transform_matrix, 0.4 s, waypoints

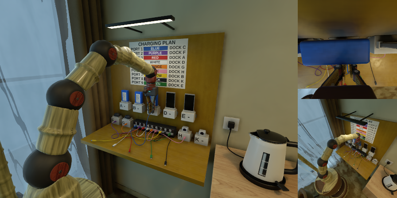R 722 -44 197, 6 0 -100, -2 -100 -1, 9. Base. Camera -181 -457 552, 87 42 -26, 43 -90 0
matrix: 0.998 -0.017 0.062 0.722 -0.018 -1.000 0.004 -0.044 0.062 -0.005 -0.998 0.197; gripper: 0.009
base: 0.000 0.000 0.000

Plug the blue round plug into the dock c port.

matrix: 0.997 -0.008 0.071 0.723 -0.009 -1.000 0.003 -0.044 0.071 -0.003 -0.997 0.197; gripper: 0.019
base: 0.000 -0.001 0.000
